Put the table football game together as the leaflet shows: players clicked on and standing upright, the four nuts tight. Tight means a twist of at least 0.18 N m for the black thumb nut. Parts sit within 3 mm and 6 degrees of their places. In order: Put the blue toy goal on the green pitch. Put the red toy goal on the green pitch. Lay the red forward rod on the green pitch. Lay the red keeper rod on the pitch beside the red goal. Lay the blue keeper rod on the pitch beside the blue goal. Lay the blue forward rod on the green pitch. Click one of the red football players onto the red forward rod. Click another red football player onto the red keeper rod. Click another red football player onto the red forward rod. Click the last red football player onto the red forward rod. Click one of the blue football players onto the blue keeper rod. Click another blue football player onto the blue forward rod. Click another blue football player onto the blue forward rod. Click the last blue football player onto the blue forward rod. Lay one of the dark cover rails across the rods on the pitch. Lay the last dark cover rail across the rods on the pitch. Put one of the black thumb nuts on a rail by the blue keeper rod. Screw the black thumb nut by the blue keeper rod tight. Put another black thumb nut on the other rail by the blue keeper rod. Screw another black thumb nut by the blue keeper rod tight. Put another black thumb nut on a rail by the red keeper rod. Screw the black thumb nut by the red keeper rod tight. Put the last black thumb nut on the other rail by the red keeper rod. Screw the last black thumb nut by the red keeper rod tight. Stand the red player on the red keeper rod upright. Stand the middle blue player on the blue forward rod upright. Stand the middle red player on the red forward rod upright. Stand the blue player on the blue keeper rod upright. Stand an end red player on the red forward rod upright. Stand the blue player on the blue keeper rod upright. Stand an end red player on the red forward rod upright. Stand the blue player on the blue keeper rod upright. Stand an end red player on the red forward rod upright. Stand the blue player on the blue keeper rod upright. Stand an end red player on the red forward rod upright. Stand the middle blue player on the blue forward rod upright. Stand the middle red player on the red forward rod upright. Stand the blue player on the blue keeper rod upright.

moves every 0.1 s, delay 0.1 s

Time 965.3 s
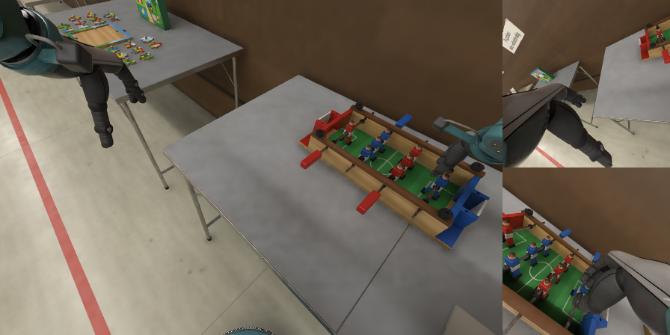C551 R612597337493599508575500566031t515524625i521570625m504570626e634546253 L449555329500600498492498400096t515512623i521394624m504394625e385539285

hold
hold
hold
hold
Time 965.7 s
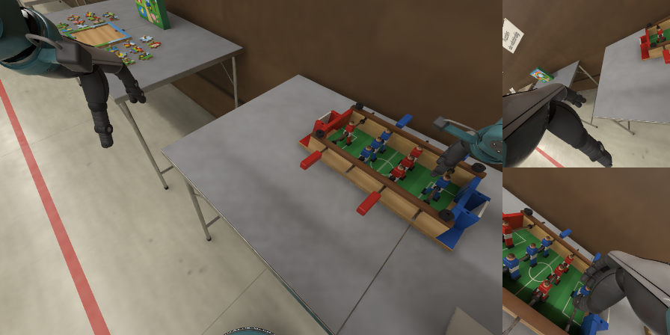C551 R612597337493599508575500566031t515524625i521570625m504570626e633546252 L449555329500600497492497400096t515512623i521394624m504394625e385539285

hold
hold
R511506502498500498500
R523514505496500496500
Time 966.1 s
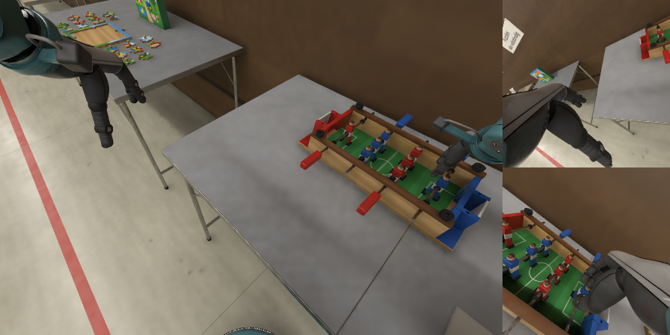C551 R614598337494600507575500566031t515524625i521570625m504570626e633546252 L449555329500600497492497400096t515512623i521394624m504394625e385539285

R529525506495500495500
R528531505495500496500
R519531503497500497500
R510525502499500498500
